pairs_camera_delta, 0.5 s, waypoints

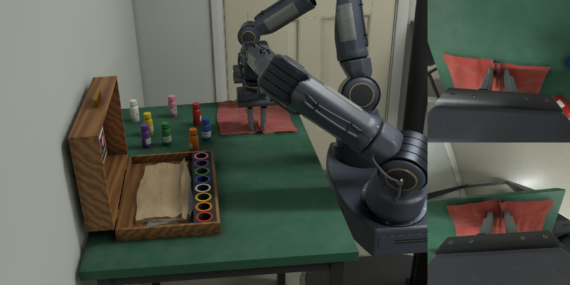R 123 -134 1823, 6 89 46, 100 -7 1, 24. L 128 -48 1654, 6 89 46, -100 7 -2, 23. Base. Camera 734, -6 -89 -46

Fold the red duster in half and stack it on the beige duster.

R: position x=+0 y=+3 z=+1 grip=-7 | L: position x=+0 y=+3 z=+1 rotation rx=+0.0 ry=+0.1 rz=+0.1 grip=-7 | base forward=+0 left=+0 turn_left=+0.0
